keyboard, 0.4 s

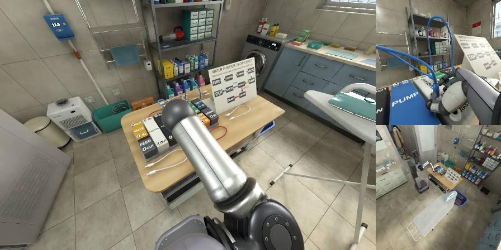R -2 528 521, -71 47 52, 44 -28 85, 13, tips 16 22 90, 14 57 92, 6 37 58, -8 34 53. Base. Head -28 48. Camera 1374, 0 74 67, 100 0 0

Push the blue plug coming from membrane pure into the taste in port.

> d14 r8 s8 thumb -1 0 0 middle 0 -1 2 ring 0 0 1
